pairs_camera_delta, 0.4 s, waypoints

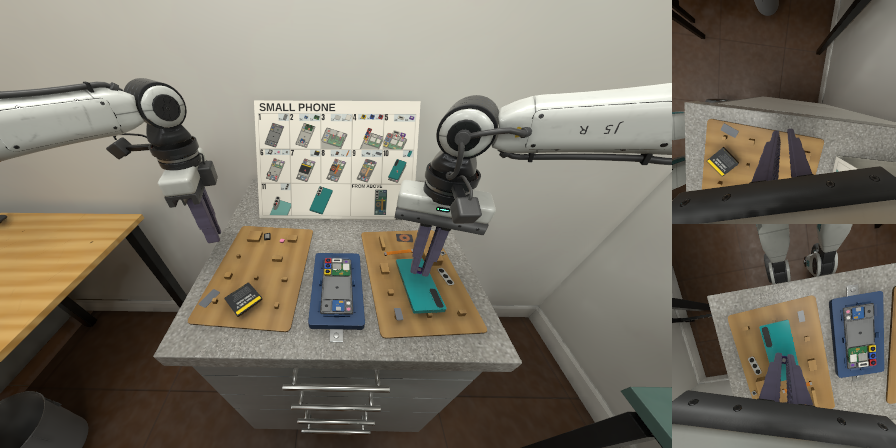R 161 81 457, 1 77 64, -95 -20 25, 9. L -267 20 522, -1 76 65, -25 -63 74, 14. Base. Head 0 40. Camera 418, 0 -76 -64

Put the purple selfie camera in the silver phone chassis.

R: position x=-74 y=-17 z=+20 rotation rx=+0.4 ry=+30.9 rz=+26.3 grip=-1 | L: position x=+0 y=+0 z=+0 | base forward=+0 left=+0 turn_left=+0.0 | head pan=+0.1 tilt=+0.0
